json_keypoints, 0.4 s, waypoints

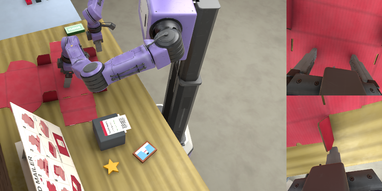R 317 -154 829, -12 7 -99, 16 -98 -9, 0. L 488 4 798, 22 4 -97, 18 -98 0, 92. Base. Camera 328 1120 2044, -13 -61 -78, -99 12 7
{"right": {"points": [330.6, -162.0, 947.4, 315.0, -143.7, 829.4, 318.1, -163.4, 827.7]}, "left": {"points": [460.6, -0.9, 914.4, 497.3, -51.0, 797.5, 477.8, 59.0, 797.6]}, "base": [0.0, 0.0, 0.000]}

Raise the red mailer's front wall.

{"right": {"points": [391.5, -151.8, 968.4, 345.1, -139.4, 858.0, 347.8, -159.1, 856.5]}, "left": {"points": [461.1, -1.2, 906.7, 497.5, -51.3, 789.6, 477.8, 59.1, 790.0]}}
